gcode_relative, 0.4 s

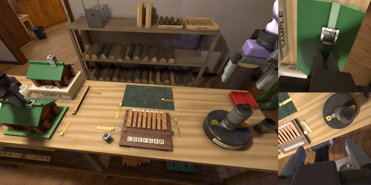R 481 -300 1209, 0 0 -100, -22 -97 0, 94. L 457 606 1014, 0 0 -100, -100 0 0, 13. Base. Camera 130 8 1488, 68 7 -73, 10 -100 0

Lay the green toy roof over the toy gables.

T2 G91 G1 X0.5 Y0.2 Z-8.1 A0.0 B0.0 C0.0 S6.3
